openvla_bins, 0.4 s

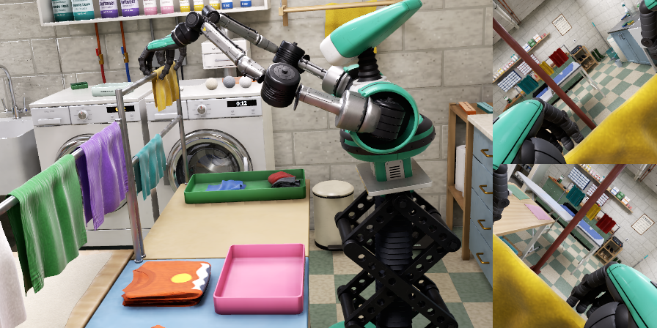R -263 -338 1959, -22 94 25, -97 -18 -16, 27, tips 15 25 124, 21 67 126, 4 68 125, -12 67 122, -28 70 109. L -283 -284 1785, -26 89 38, 92 35 -19, 26, tips 15 -25 125, 21 -67 126, 4 -67 126, -13 -68 121, -28 -69 109. Base. Camera 675, -8 -95 -29

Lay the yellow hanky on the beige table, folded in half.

128 128 128 128 128 128 8 128 131 128 128 123 128 128 124 128 128 122 128 128 123 128 128 128 128 128 128 128 1 128 123 128 128 134 128 128 134 128 128 132 128 128 133 128 128 128 128
